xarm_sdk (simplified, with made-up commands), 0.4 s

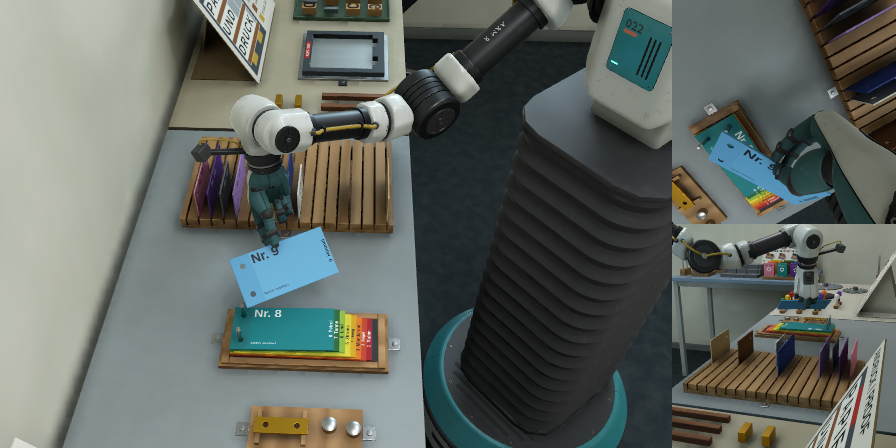R 592 -272 962, 22 75 -63, -18 -60 -78, 0, tips 15 41 123, 24 54 125, 6 54 124, -11 42 56, -22 42 51. Base. Camera 976 411 1853, -41 -54 -74, -79 61 0
arm.set_servo_cartesian([592.2, -271.6, 962.0, -128.9, 0.1, -16.6])
arm.set_gripper_position(0)
arm.move_thumb(15.0, 40.8, 123.2)
arm.move_index(23.5, 53.6, 125.0)
arm.move_middle(5.7, 53.7, 124.5)
arm.move_ring(-10.5, 42.5, 55.7)
arm.move_little(-22.0, 41.8, 50.5)
base.move(0.0, 0.0, 0.0)

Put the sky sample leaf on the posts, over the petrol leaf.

arm.set_servo_cartesian([614.0, -226.5, 920.4, -105.4, 3.0, -36.8])
arm.move_thumb(16.9, 56.7, 116.6)
arm.move_index(21.5, 44.5, 121.4)
arm.move_middle(5.1, 45.6, 120.0)
arm.move_ring(-10.8, 42.7, 55.5)
arm.move_little(-21.6, 41.7, 50.5)
